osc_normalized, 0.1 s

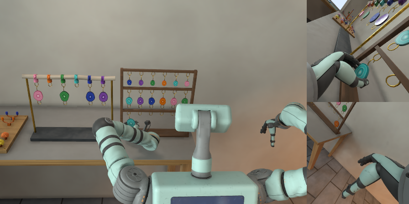R 386 -358 1024, 0 0 -100, 100 0 0, 81, tips 13 -10 103, 18 89 104, 3 90 105. L 714 223 886, 100 -1 -1, -1 -98 22, 41, tips 13 -11 104, 18 -65 105, 3 -64 105. Base. Camera -585 250 1707, 88 -10 -47, -8 -100 6

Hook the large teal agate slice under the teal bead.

[0.000, 0.000, 0.000, 0.000, 0.000, 0.000, -1.00, 0.000, 0.000, 0.000, 0.000, 0.000, 0.000, 0.000, 0.000, 0.000, 0.000, 0.000, 0.000, 0.000, 0.000, 0.000, 0.40, 0.007, -0.036, -0.003, 0.000, 0.025, 0.000, 0.000, 0.008, -0.002, 0.000, 0.000, 0.000]
